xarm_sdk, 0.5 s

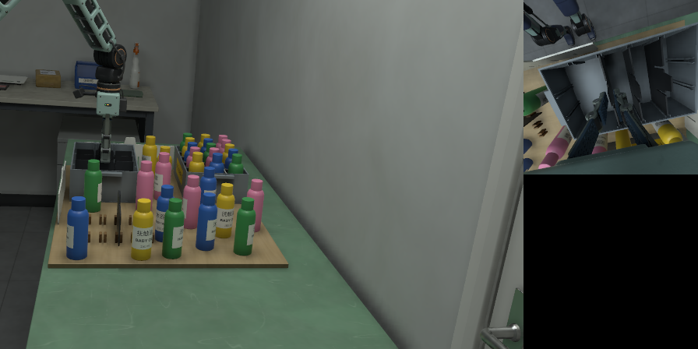R 426 241 115, -1 0 -100, -2 100 0, 16. Base. Camera 425 -1547 609, 24 93 -28, 97 -22 11
arm.set_servo_cartesian([426.5, 240.8, 114.9, 179.8, -0.3, -179.0])
arm.set_gripper_position(99)
base.move(0.0, 0.0, 0.0)

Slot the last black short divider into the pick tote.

arm.set_servo_cartesian([427.5, 228.6, 157.8, 179.8, -0.3, -182.0])
base.move(0.1, 0.0, 0.0)
